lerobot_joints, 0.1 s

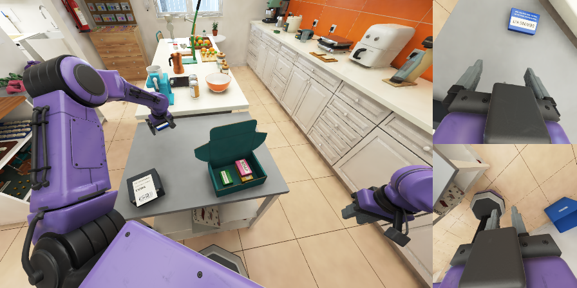R joints 85 83 99 127 -51 -114 82, 399 -320 1010, 1 -1 -100, 0 -100 1, 29. L joints 136 29 -8 85 -33 -44 79, 557 521 960, 16 30 -94, 88 -47 0, 94. Torso joints 783. Base. Head 22 49. Camera 123 29 1496, 61 25 -75, 37 -93 0
{"right_j1.pos": 85.0, "right_j2.pos": 82.5, "right_j3.pos": 98.8, "right_j4.pos": 126.6, "right_j5.pos": -51.2, "right_j6.pos": -114.2, "right_j7.pos": 81.9, "right_grip.pos": 30, "left_j1.pos": 136.2, "left_j2.pos": 28.6, "left_j3.pos": -8.0, "left_j4.pos": 84.6, "left_j5.pos": -33.5, "left_j6.pos": -43.5, "left_j7.pos": 79.4, "left_grip.pos": 99, "t1.pos": 783.0, "forward.pos": 0.0, "left.pos": 0.0, "turn_left.pos": 0.0, "pan.pos": 21.9, "tilt.pos": 48.8}

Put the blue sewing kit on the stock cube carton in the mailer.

{"right_j1.pos": 84.9, "right_j2.pos": 82.4, "right_j3.pos": 98.8, "right_j4.pos": 126.6, "right_j5.pos": -51.2, "right_j6.pos": -114.2, "right_j7.pos": 81.9, "right_grip.pos": 30, "left_j1.pos": 122.8, "left_j2.pos": 28.4, "left_j3.pos": -5.1, "left_j4.pos": 65.8, "left_j5.pos": -35.3, "left_j6.pos": -42.5, "left_j7.pos": 78.0, "left_grip.pos": 99, "t1.pos": 783.3, "forward.pos": 0.0, "left.pos": 0.0, "turn_left.pos": 0.0, "pan.pos": 21.8, "tilt.pos": 48.8}
